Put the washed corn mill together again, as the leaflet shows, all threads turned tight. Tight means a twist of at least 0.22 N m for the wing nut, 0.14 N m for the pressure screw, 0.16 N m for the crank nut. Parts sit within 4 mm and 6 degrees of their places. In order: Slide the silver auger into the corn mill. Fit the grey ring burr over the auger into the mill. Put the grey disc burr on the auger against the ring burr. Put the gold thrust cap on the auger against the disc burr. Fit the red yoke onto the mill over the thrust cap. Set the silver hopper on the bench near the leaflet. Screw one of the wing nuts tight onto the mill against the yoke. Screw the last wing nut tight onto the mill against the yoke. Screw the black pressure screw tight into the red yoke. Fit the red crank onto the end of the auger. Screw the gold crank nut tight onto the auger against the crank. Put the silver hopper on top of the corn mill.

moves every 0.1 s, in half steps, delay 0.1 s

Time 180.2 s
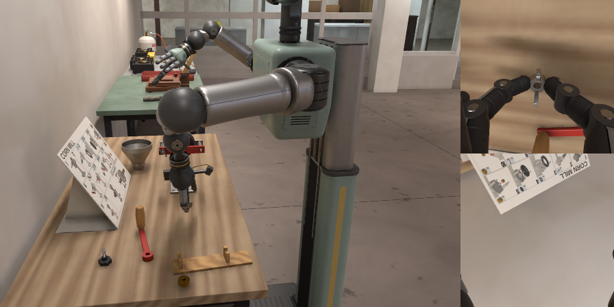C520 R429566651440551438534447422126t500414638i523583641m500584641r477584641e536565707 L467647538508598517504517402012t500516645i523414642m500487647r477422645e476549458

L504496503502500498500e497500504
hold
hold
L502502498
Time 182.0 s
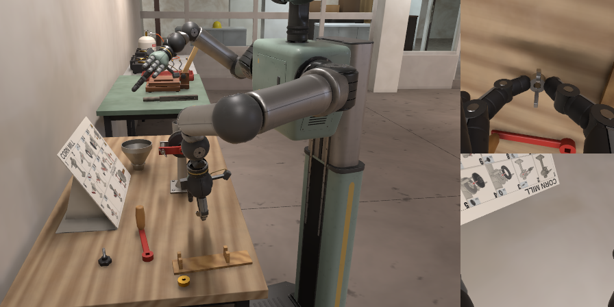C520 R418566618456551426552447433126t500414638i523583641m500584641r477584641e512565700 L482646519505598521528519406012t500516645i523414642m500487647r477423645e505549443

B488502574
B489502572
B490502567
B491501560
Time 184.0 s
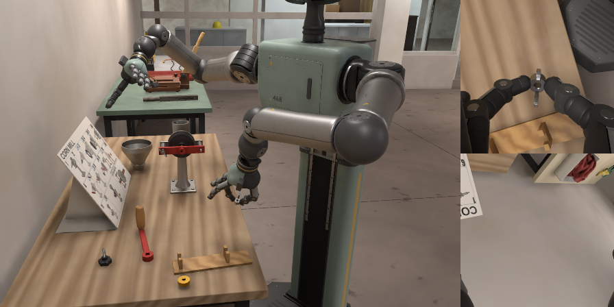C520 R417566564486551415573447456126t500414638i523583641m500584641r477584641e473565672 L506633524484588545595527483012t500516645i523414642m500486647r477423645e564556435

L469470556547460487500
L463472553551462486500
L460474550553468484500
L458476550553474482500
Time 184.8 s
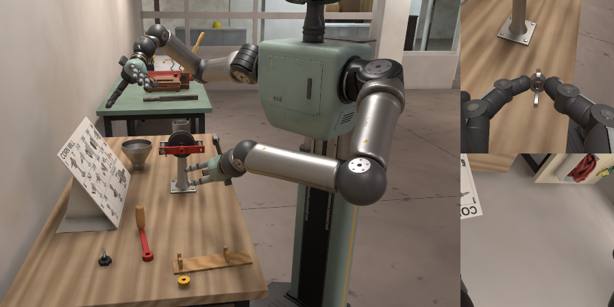C520 R417566564486551415573447456126t500414638i523583641m500584641r477584641e473565672 L488622549475543587593486534012t500516645i523414642m500487647r477423645e569581441

L458490564557500474500
L463494569552504476500
L473498569542504480500
L484500566528504486500
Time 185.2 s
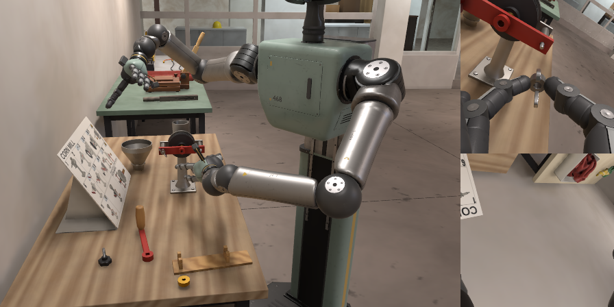C520 R417566564486551415573447456126t500414638i523583641m500584641r477584641e473565672 L479620563481509598588457521012t500516645i523414642m500487647r477423645e562596454

L494498554513502494500
L498498536
L501500518
hold
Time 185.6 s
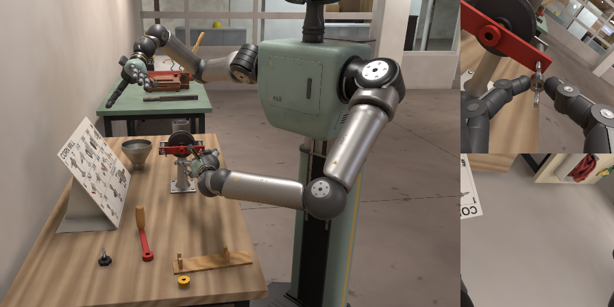C520 R417566564486551415573447456126t500414638i523583641m500584641r477584641e473565672 L477619574483501598586451515012t500516645i523414642m500487647r477423645e557603463

hold
L502498498
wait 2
L504498499
hold
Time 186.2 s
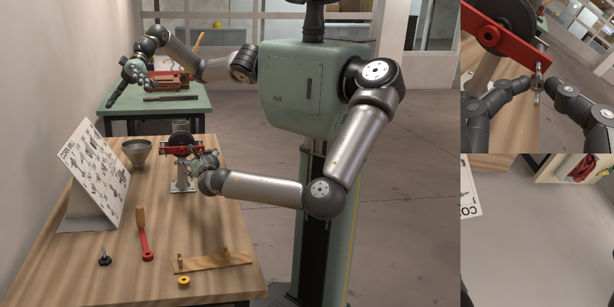C520 R417566564486551415573447456126t500414638i523583641m500584641r477584641e473565672 L477620574482501598586451516012t500516645i523414642m500487647r477423645e557603464

hold
hold
L501498506502502500500
L500498514
L499498520504500501500
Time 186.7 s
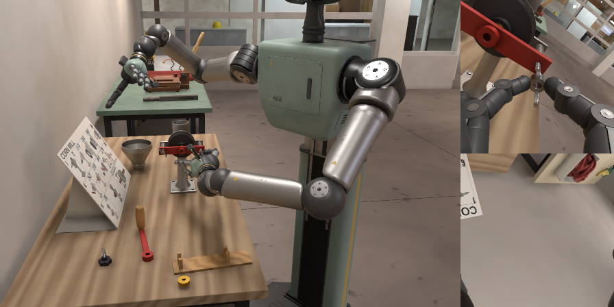C520 R417566564486551415573447456126t500414638i523583641m500584641r477584641e473565672 L477619575483500599586451515012t500516645i523414642m500487647r477423645e557603464

L498498524
L498496524
L499496522
L500498516
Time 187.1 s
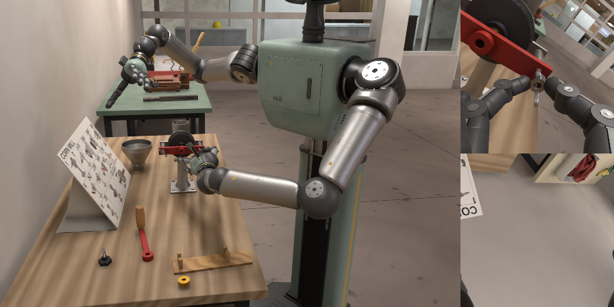C520 R417566564486551415573447456126t500414638i523583641m500584641r477584641e473565672 L476619580483499599586451514012t500516645i523414642m500486647r477423645e555605467

L502500510
hold
hold
hold
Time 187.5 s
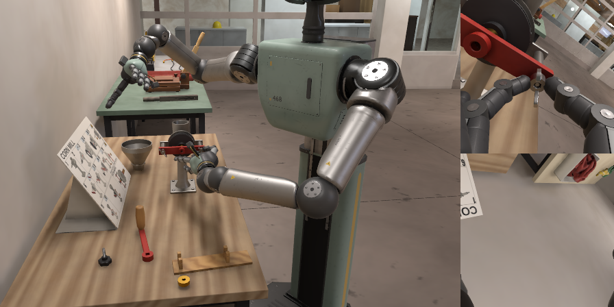C520 R417566564486551415573447456126t500414638i523583641m500584641r477584641e473565672 L476619581483499599586451514012t500516645i523414642m500486647r477423645e554605469

L501498504
L501498508t500491497m500516493
L503498509
L503498509499500508500
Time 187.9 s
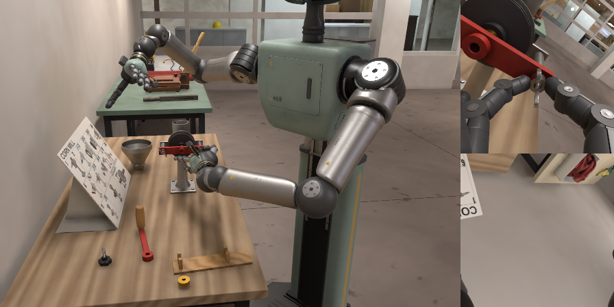C520 R417566564486551415573447456126t500414638i523583641m500584641r477584641e473565672 L476619582483499599586451514011t500516645i523414642m500487646r477423645e554605469

L503498509495500548500e484484496
L503498509488500591500
L503498507483500611500
L503496505482500613500
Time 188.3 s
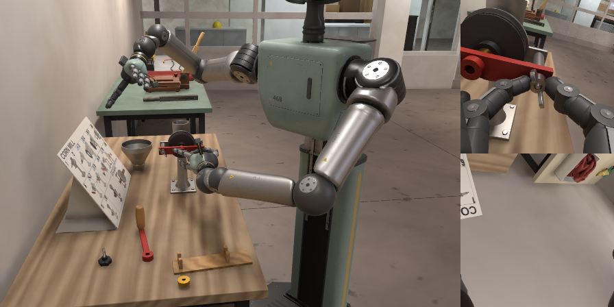C520 R417566564486551415573447456126t500414638i523583641m500584641r477584641e473565672 L475619583483497599598494516010t500515645i523414642m500487646r477423645e552602468

L503496505482500615500e471464489
L505496507482500615500
L503498505482500617500
L500502502482500617500
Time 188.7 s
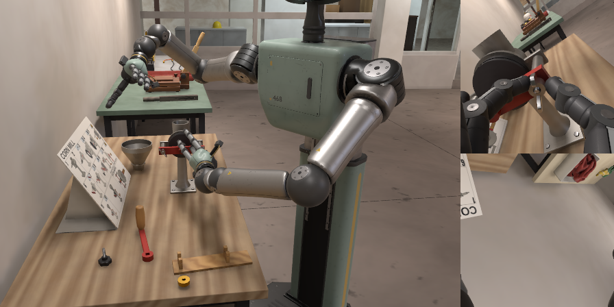C520 R417566564486551415573447456126t500414638i523583641m500584641r477584641e473565672 L476618583487496599570571512012t500517645i523414642m500488646r477422645e547595465

L492506501482498617500e468460499
L484506500482494617500t500490496m500511496e468458499
L476502496484494619500t500491497e467458503
L482498497484496615500e471460504
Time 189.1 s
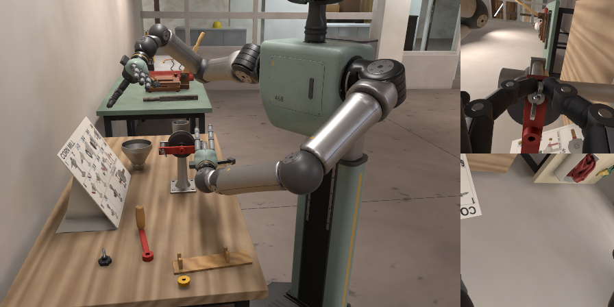C520 R418566564486551415573447456126t500414638i523583641m500584641r477584641e473565672 L478619584490497599492600502001t500513644i523414642m500494644r477422645e541587464

L484494498484496617500e471458506
L486490500484496617500e470458508
L486488500485496619500e470456510
L488484500485498619500
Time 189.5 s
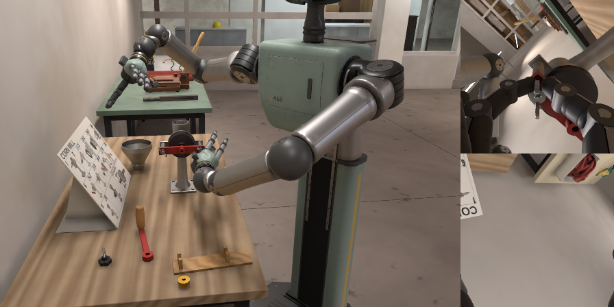C520 R417566564486551415573447456126t500414638i523583641m500584641r477584641e472565672 L477621584490501600420560492003t500513644i523414642m500493644r477422645e535579465

L490480500485498619500
L492474501487498621500t500492497m500509496
L496468499489500622500
L500462500489502622500m500510496e487474508
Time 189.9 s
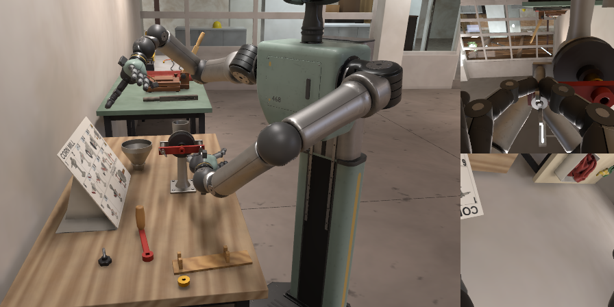C520 R416566564487551415573447456126t500414638i523583641m500584641r477584641e472565672 L476624583488505599403480489000t500509643i523414642m500493645r477422645e530571467

L505460505489502622500t500496498m500512495e496488501
L513476506488502614500e500500500
L517482507486504613500e500504502
L519484509484504613500e502506500
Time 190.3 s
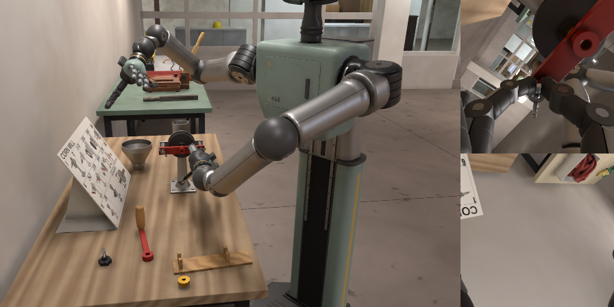C520 R416566564487551415573447456126t500414638i523583641m500584641r477584641e472565672 L473621583484503599451413495000t500510644i523414642m500493645r477422645e529568468

L521488507484504613500e502508500
L523494508485504611500e499508504
L523498508489504573500e497504506
L523502508495504530500
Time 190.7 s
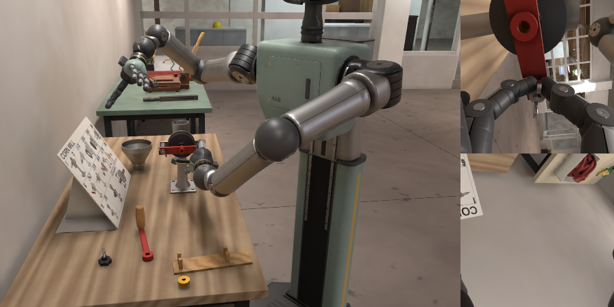C520 R417566564487551415573447456126t500414638i523583641m500584641r477584641e473565672 L473619583482501598529404506000t500510644i523414642m500493645r477422645e529568468

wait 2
Lt500494498m500510496
Lt500497499i500499499m500504498
Lt500501500i500499500m500499500
hold
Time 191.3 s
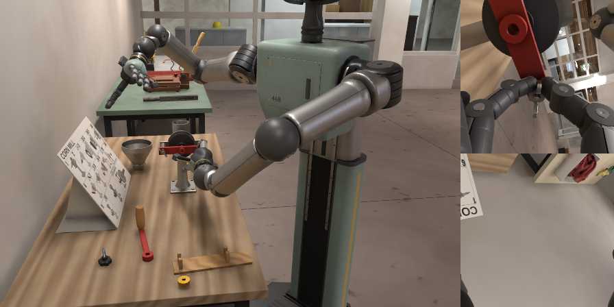C520 R417566564487551415573447456126t500414638i523583641m500584641r477584641e473565672 L473618583482500598535407507000t500510644i523414642m500493645r477422645e529568468

Lt500501500i500499499m500499500
Lt500501500m500499500
Lt500501499m500499499r500498499
Lt500504499i500495497m500495499r500493497
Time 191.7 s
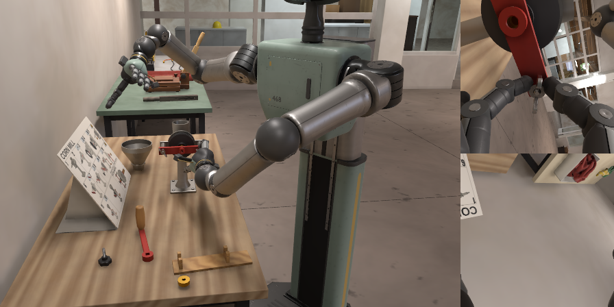C520 R417566564486551415573447456126t500414638i523583641m500584641r477584641e473565672 L474619583483500599535407507009t500515645i523414642m500488646r477422645e529568468

Lt500509499i500489493m500490499r500486492
Lt500514500i500489492m500486500r500484491
Lt500515500i500490492m500483501r500487491
Lt500508500i500493494m500487501r500488491
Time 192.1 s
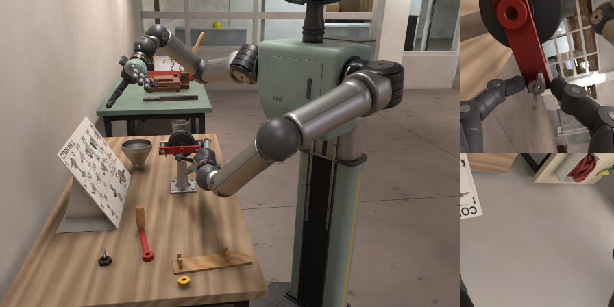C520 R417566564486551415573447456126t500414638i523583641m500584641r477584641e473565672 L476619584484501599535406506028t500524644i523406636m500478645r477408638e529568468

Lt500503501i500493494m500496501r500495496
L505494491500502500500t500499501i500494494m500502501r500496497e507504491
L509488479502504498500i500496496r500496497e518506478
L495478479508504475500t500499500i500496496r500496496e519514481
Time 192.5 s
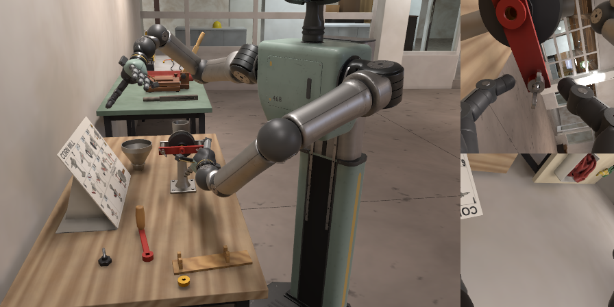C520 R417566564486551415573447456126t500414638i523583641m500584641r477584641e473565672 L476619582485501599534406506041t500529645i523401632m500471647r477401633e529569467

L474472486515502442500i500498498e513524494
L469468493518502424500r500496496
L479466495519500420500r500498498
L492468497517498420500i500495496
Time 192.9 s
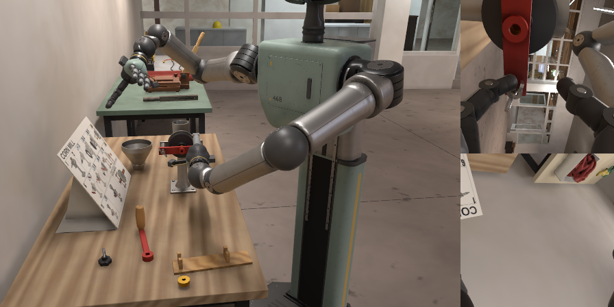C520 R417566564486551415573447456126t500414638i523583641m500584641r477584641e473565672 L471613579486496599491401495039t500529645i523402634m500472647r477401633e533572464

L506474501517500420500
L520486503515500419500m500505499
L528500504513500419500m500506499r500495496
L531516509513502417500i500498498m500505499
